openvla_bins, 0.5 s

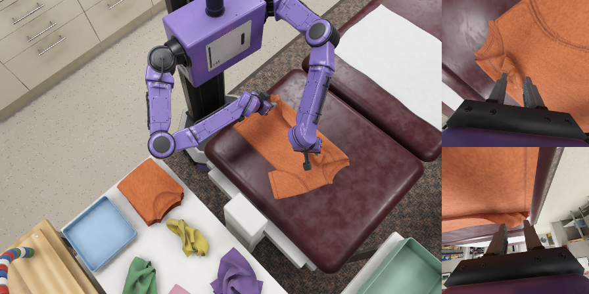R 201 -185 1366, 53 -14 84, -68 -66 32, 35. L 345 15 1264, 38 25 89, -91 -8 41, 35. Base. Camera 2024, -4 -40 -92

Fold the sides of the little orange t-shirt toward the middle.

115 132 110 93 94 144 95 122 117 108 108 75 149 95 128 128 128
